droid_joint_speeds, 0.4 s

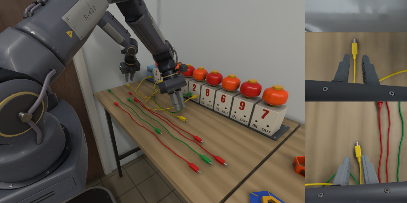R joints -32 67 -21 75 -28 58 124, 547 -98 53, 4 -42 -91, -100 -10 0, 21. L joints -1 51 -13 85 -49 47 113, 546 352 55, 4 42 -91, 100 -9 0, 21. Torso joints 494. Base. Camera 143 -515 379, 49 74 -46, 82 -57 -5

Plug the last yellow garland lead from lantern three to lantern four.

[0.02, 0.04, -0.01, -0.06, 0.07, 0.06, 0.08, 0.81, 0.03, 0.05, -0.01, -0.07, 0.07, 0.06, 0.08, 0.81, -0.001, 0.000, 0.000, 0.000]
